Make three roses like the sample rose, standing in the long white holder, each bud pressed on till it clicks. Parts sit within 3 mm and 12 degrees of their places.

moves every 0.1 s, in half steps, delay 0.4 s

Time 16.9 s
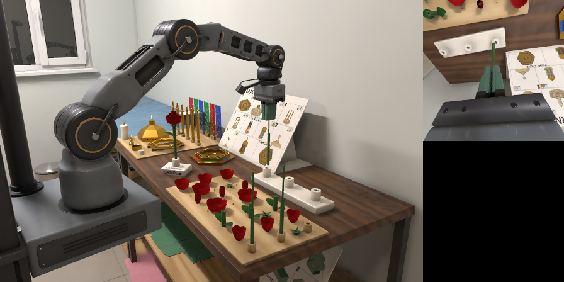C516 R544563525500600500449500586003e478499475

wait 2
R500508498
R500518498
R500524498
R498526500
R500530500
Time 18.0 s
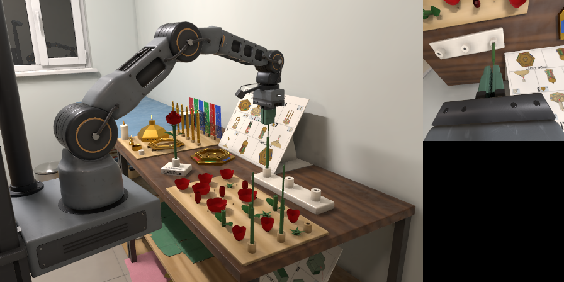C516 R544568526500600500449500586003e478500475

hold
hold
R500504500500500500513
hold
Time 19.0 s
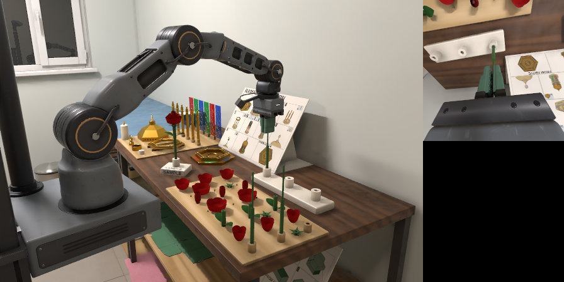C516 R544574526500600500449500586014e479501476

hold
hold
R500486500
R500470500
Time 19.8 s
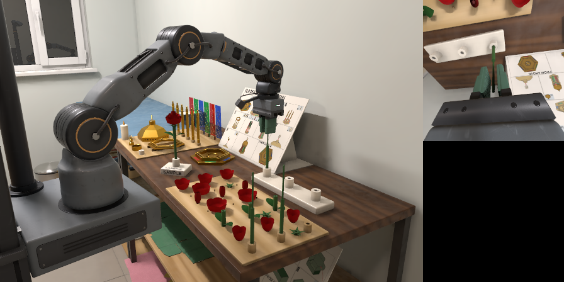C516 R544572526500600500449500586016e479500476

R496460454
R495486426500500502504
R494504404
R494510396
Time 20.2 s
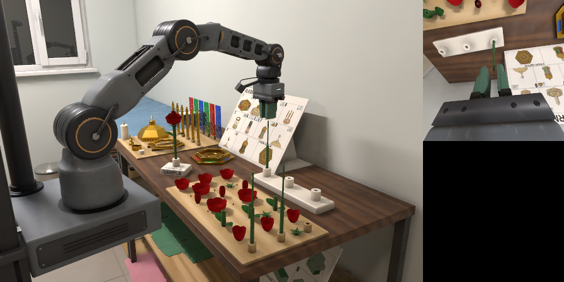C516 R544558525500600500449500586016e477496473

R492512392
R494512390
R494514390
R494514392
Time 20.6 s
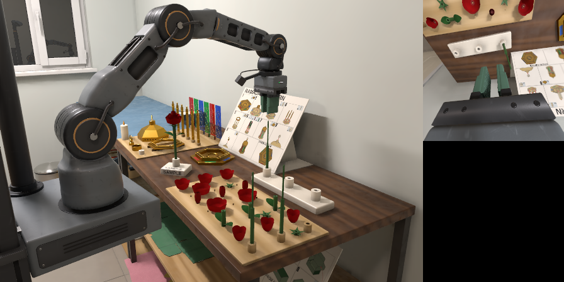C516 R543555508500600500449499586020e472486463

R492514392
R492514390
R494514390
R494514392
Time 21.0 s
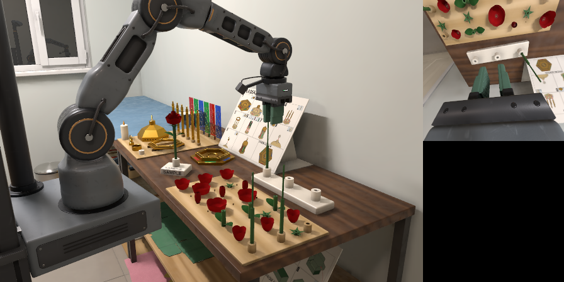C516 R541558485500600501449499586020e467479452

R492512392
R492512392
R494512400
R495512412498500500500
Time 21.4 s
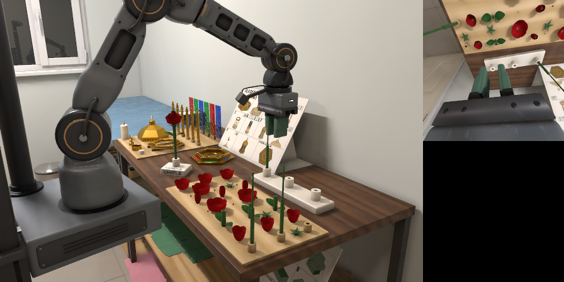C516 R540561462500600501449499586020e464476444

R497508436
R498504460
R499502482
hold
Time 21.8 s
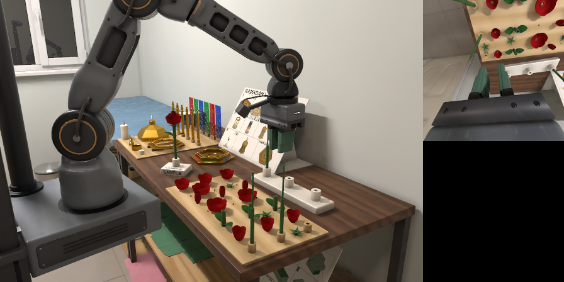C516 R538564440500600501449499586020e463475437

hold
hold
hold
R502512500
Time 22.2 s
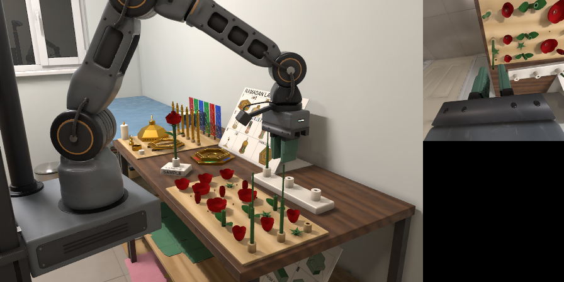C516 R538565432500600500449499586020e463475435

R500526500
R500544500
R500552500
R500548500
R500536500
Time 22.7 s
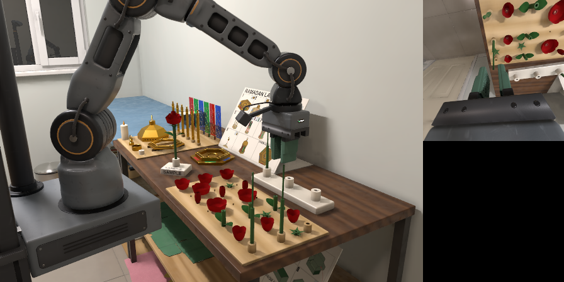C516 R538566433500600500449500586020e464476435

R500518500
hold
hold
R500498500500500500480
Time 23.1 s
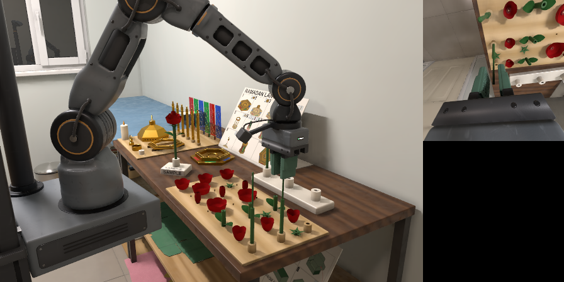C516 R538576433500600500449500586020e468478435

hold
hold
hold
hold
hold
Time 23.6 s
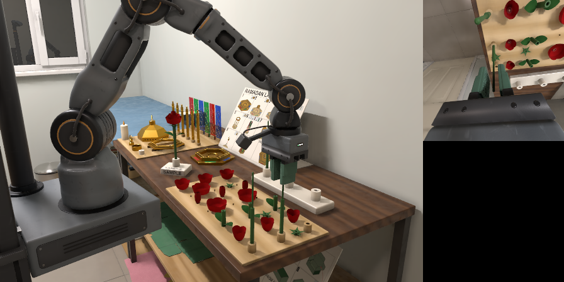C516 R538577433500600500449500586016e469478435

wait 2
R500490500
R500476502
R500464502
R502462506
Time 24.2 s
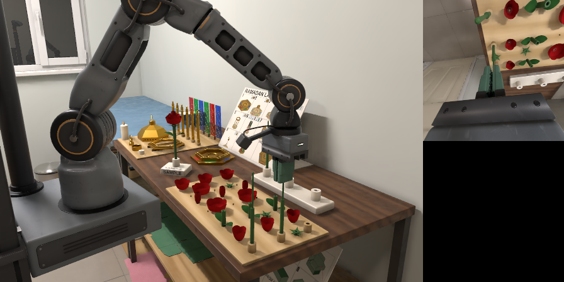C516 R538577433500600500449500586003e469478435

R507472522
R512488543
R519494567
R525492587
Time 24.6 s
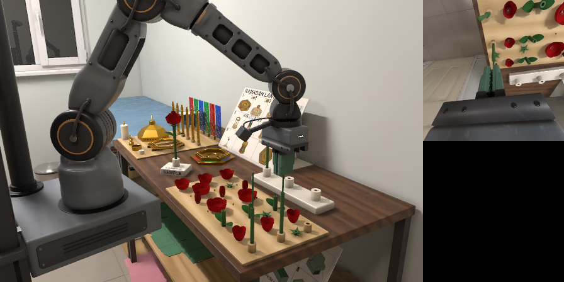C516 R538571433500600500449500586003e466477435

R528488597
R530490601
R530490601
R528490601
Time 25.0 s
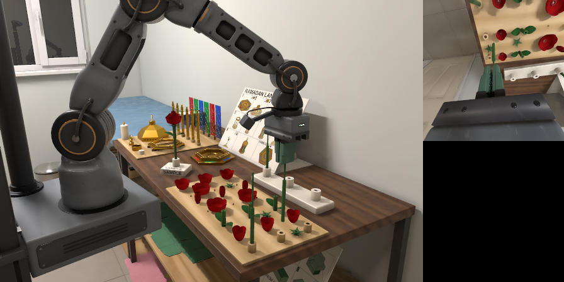C516 R542568446500600500449500586003e468478440

R528488601
R530490601
R530490601
R530490599
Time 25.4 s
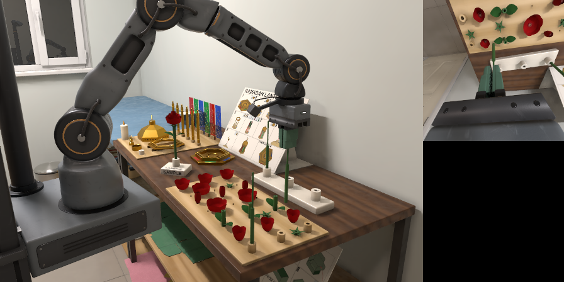C516 R548566467499600500449500586003e473482448

R526490591
R523492579
R516494557
R509496534
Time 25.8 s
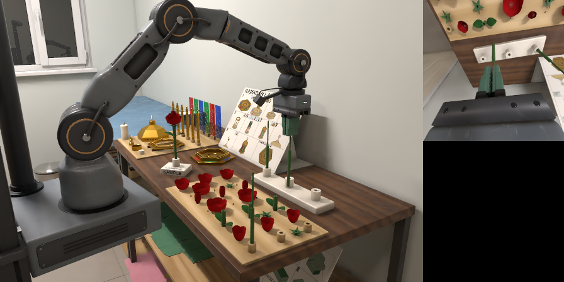C516 R554564489499600500449500586003e479490458

R505498514
R502500504
hold
hold
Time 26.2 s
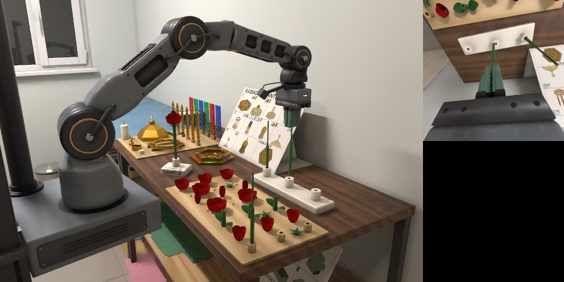C516 R558562502500600500449500586003e484498464

R500508500
R500516500
R500524500
R500526500
R500530500
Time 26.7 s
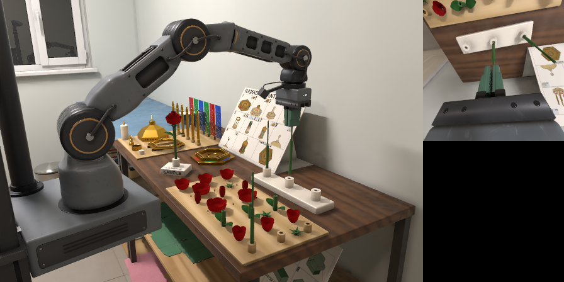C516 R558563502500600500449500586003e484498465

R500532500
R500530500
R500524500
R500514500
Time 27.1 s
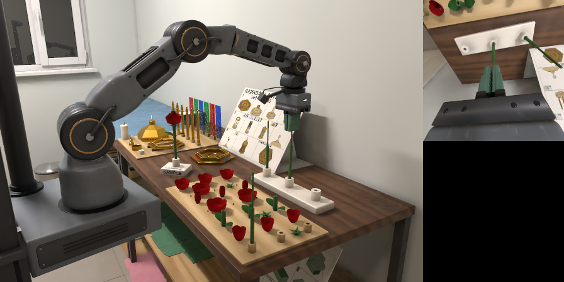C516 R558568502500600500449500586003e485500465

hold
hold
R500502500500500498513
hold
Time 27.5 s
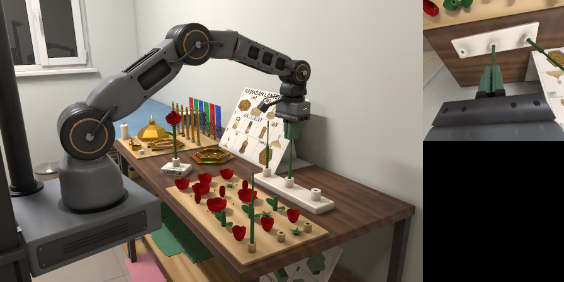C516 R558573502500600500449500586003e485501465

hold
hold
hold
R500498500
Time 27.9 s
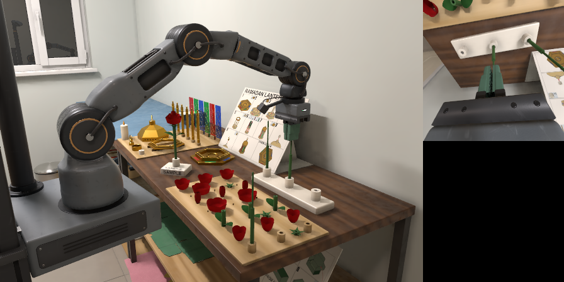C516 R558573502500600500449500586004e485501465

hold
hold
R498488498
R492476494
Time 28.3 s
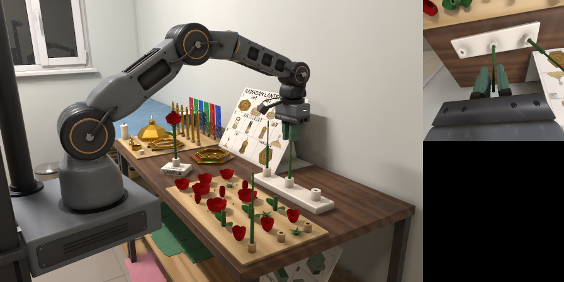C516 R558574502500600500449500586016e485501465

R471470481
R449472464500500502504
R432472447
R427476433
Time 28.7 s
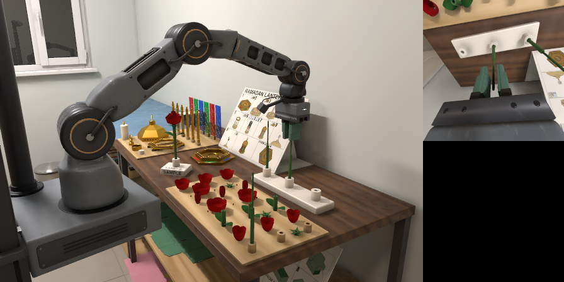C516 R558571502501600500449500586016e484499465

R433482417
R446490404500500500500
R458496398
R464498395
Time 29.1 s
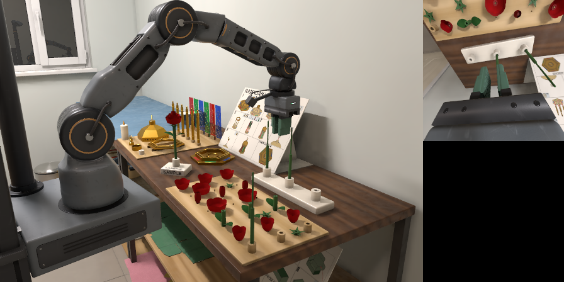C516 R545566492500600500449500586017e473485458

R466500395
R466502393
R466500393
R466500393
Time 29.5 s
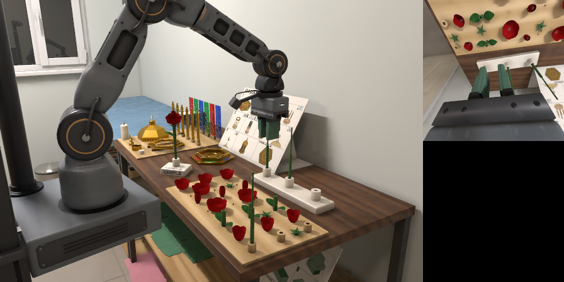C516 R535564471500600501449500586020e462476447

R466500395
R466500395
R468500401
R471500411
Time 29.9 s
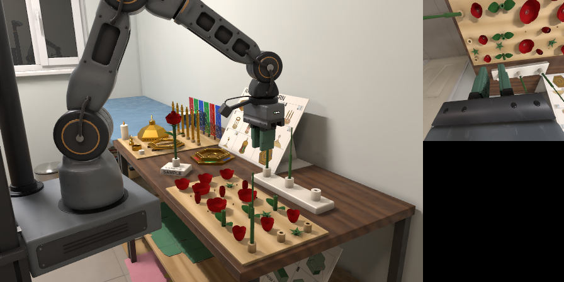C516 R527564449500600501449499586020e454471439

R481500435
R490500460
R495502482
R498500494
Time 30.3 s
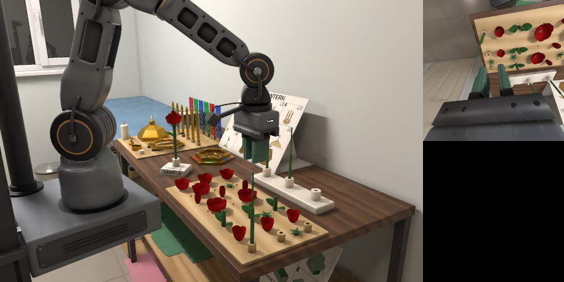C516 R520564428500600501449499586020e448470434

hold
hold
R502512500
R502528498
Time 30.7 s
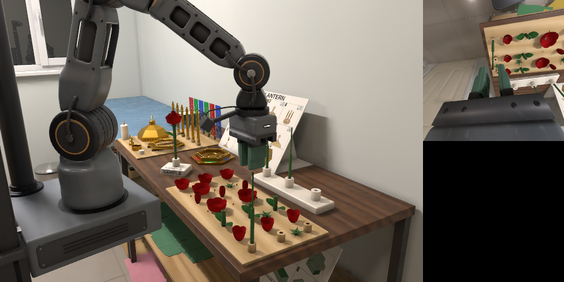C516 R519564423500600501449499586020e447469433

R502544498
R500552500
R500548500
R500536500498500500500
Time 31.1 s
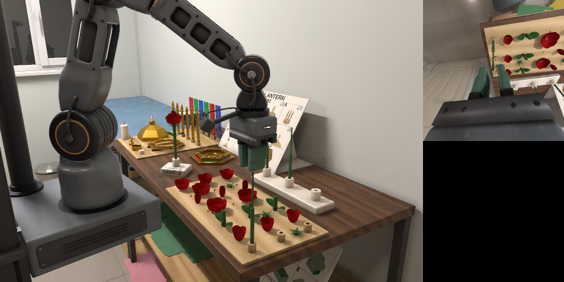C516 R519567423500600501449500586020e449470433

R500518500
hold
hold
R500500500500500500480
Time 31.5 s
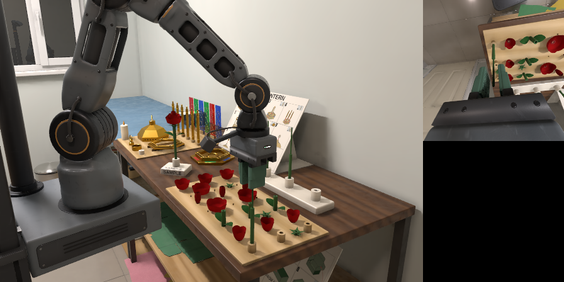C516 R519577423500600500449500586020e455472432

hold
hold
hold
hold
hold
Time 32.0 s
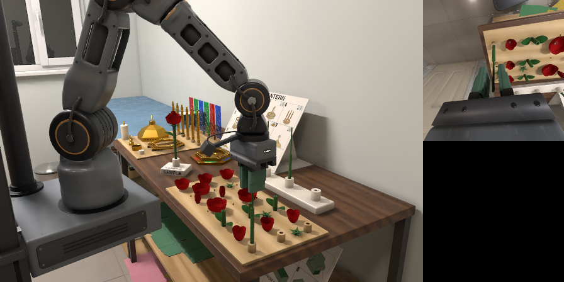C516 R519577423500600500449500586020e455472432

hold
hold
R500486500
R500474500
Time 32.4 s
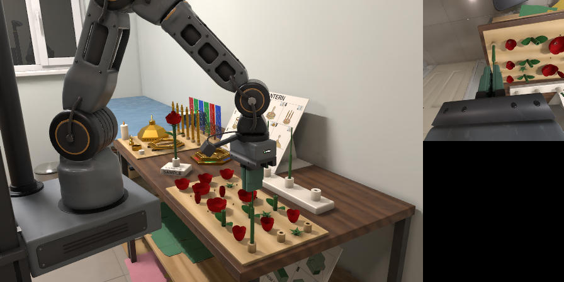C516 R519577423500600500449500586003e455472432

R502464502
R506464506
R519474519
R535486537
R554492556
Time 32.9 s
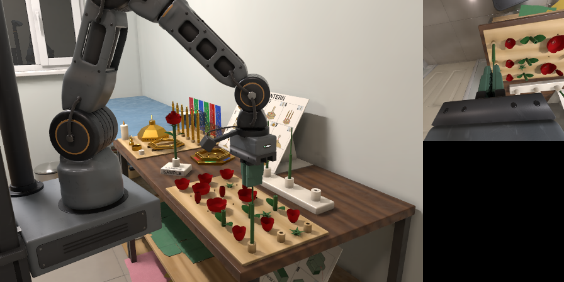C516 R519573423500600500449500586003e453471433

R567492571
R573492579
R575490581
R577490579
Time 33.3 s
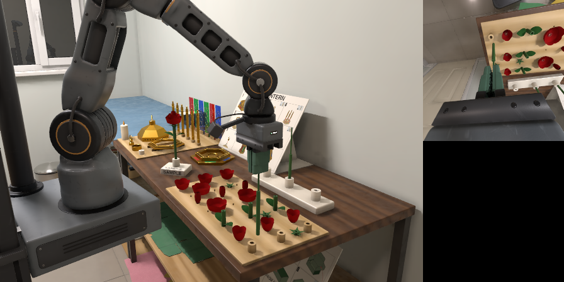C516 R526569430500600499449500586003e455472435

R577490579
R577490579
R575490579
R575490579
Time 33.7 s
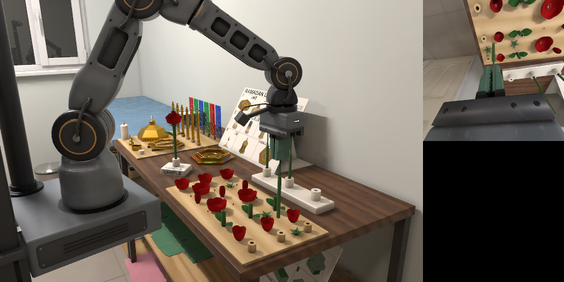C516 R542567447499600499449501586003e467477440

R575492579
R569492573
R562494564
R544494546502502498500
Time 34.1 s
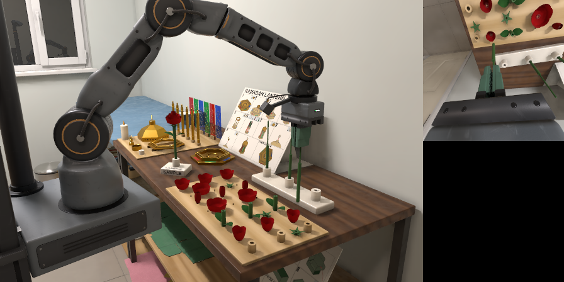C516 R558564463499600499449500586003e479487447

R527498529
R512498512
R504498504
hold
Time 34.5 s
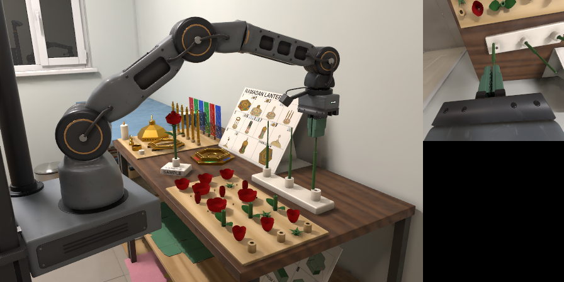C516 R571563477500600499449500586003e490501454

R500500498
hold
hold
R500508500
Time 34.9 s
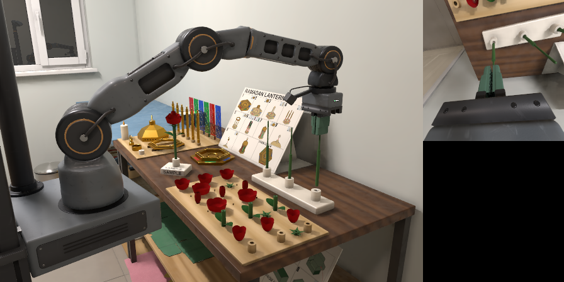C516 R572563478500600500450500586003e491503455

R500518502
R500524502
R500524502
R500528500
R500534500
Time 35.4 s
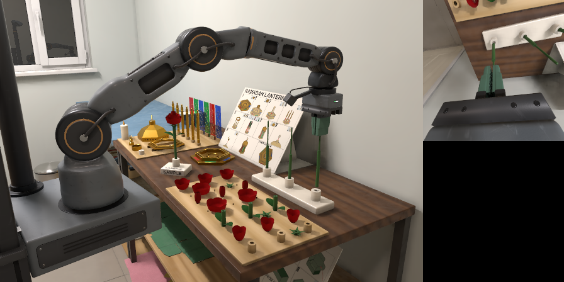C516 R572565478500600500450500586003e491504455

R500530500
R500522500
R500514500
hold
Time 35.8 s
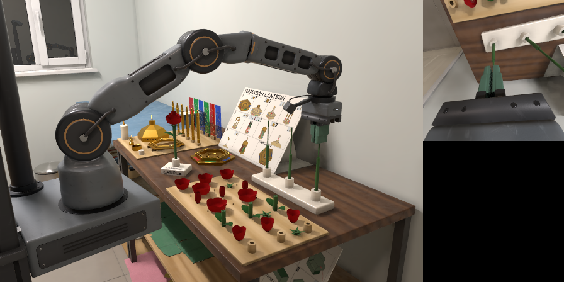C516 R572571479500600500450500586003e492505455

hold
R500502500500500500513
hold
hold
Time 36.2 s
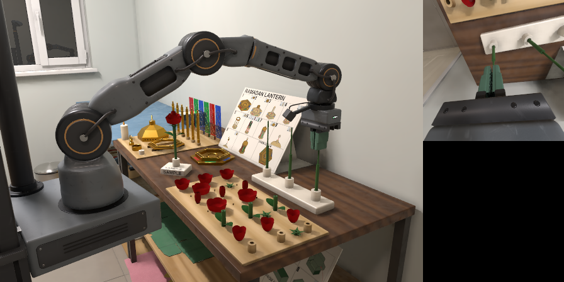C516 R572574479500600500450500586003e493506455

hold
hold
hold
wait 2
R498488498
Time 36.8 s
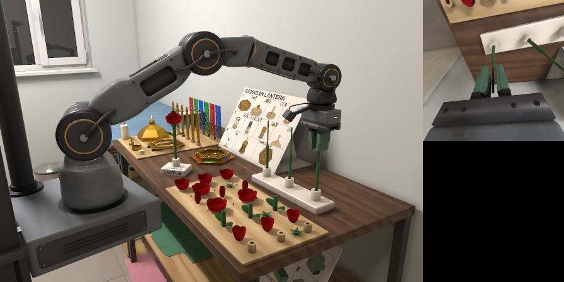C516 R572574479500600500450500586016e493506455

R490478494
R471480479
R449488464500500500508
R430498451
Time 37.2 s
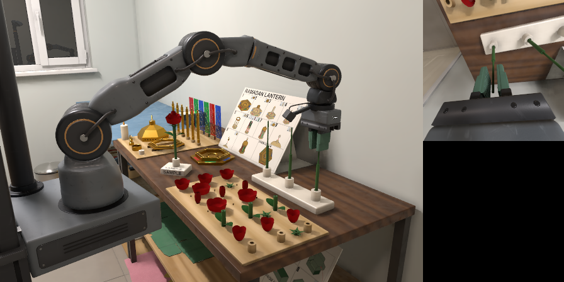C516 R572573479500600500450500586016e492505455

R416508447500502502500
R416534459
R425560477500502502500
R442584502500502500500
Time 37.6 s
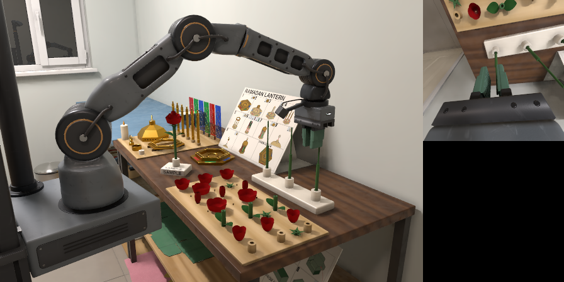C516 R562571472501600500450500586016e484493451

R457594520500502500500
R469594527
R477588521500502502500
R488564512
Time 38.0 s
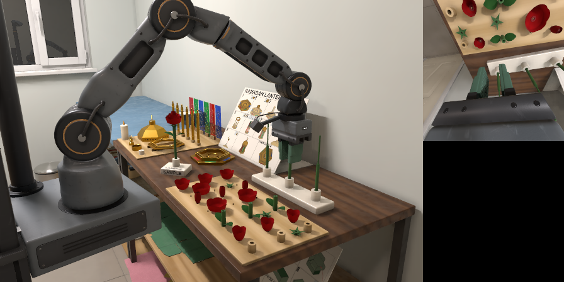C516 R547582467500600500451500587024e477486449

R496540506
R500518502
hold
hold
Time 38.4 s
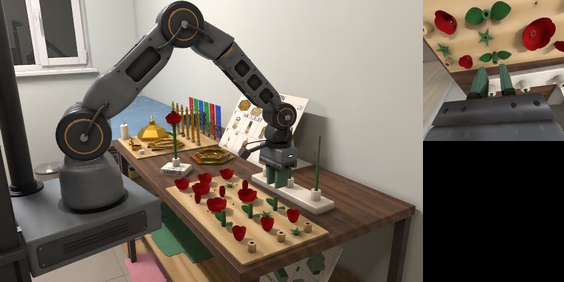C516 R541600471499600500452500588024e482492453

hold
R500512500
R498526500
R498534500
R500532500
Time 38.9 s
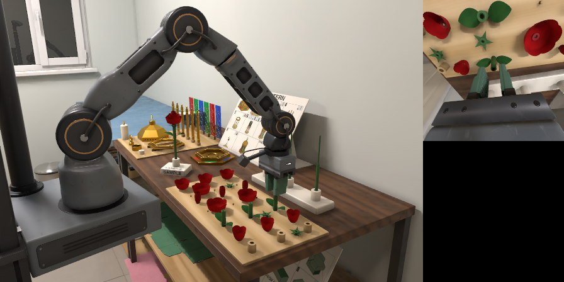C516 R541602471499600500452500588024e483493453

R502518500500500498500
R500506500
hold
R500500500500500500476
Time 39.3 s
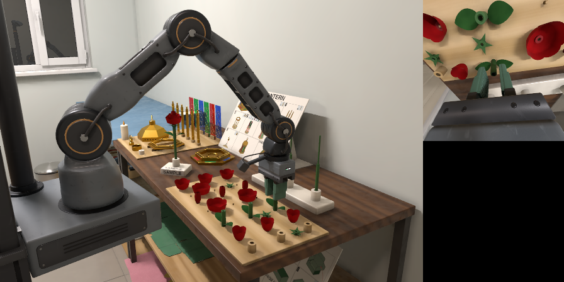C516 R541607471499600500452500588024e486496454

R500500500
hold
hold
hold
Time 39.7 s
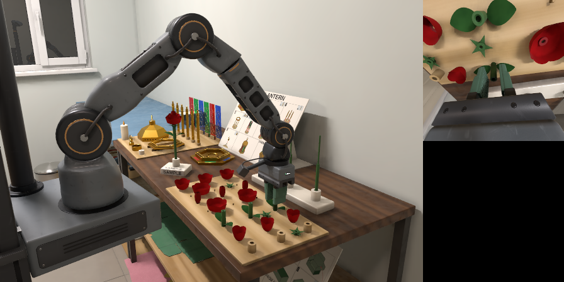C516 R541609471500600500452500588024e486496454

hold
hold
hold
R500488500
R502474500
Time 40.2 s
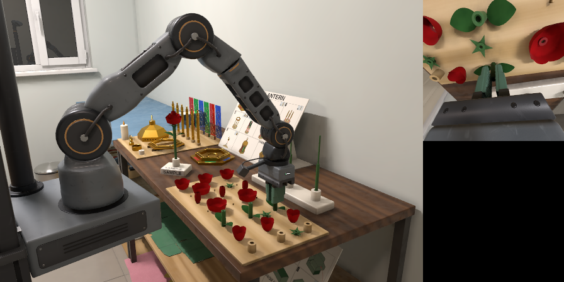C516 R541609471500600500452500588011e486496454

R506450500
R512430502
R526414507500498500500
R540410510
R548408512
